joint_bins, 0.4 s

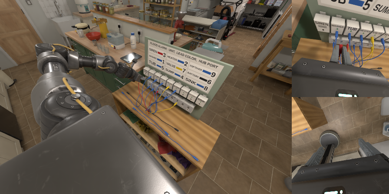R joints -20 134 30 127 -64 33 155, 391 -382 443, 0 0 -100, 0 -100 0, 110. L joints 61 89 -84 108 -18 -17 -85, 528 563 245, 76 -2 -65, -3 -100 0, 11. Torso joints 869. Base. Head 48 47. Camera 103 60 745, 46 51 -73, 74 -67 0

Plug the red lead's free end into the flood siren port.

127 129 128 127 128 128 128 255 118 113 127 76 143 151 123 0 128 128 128 128 128 128
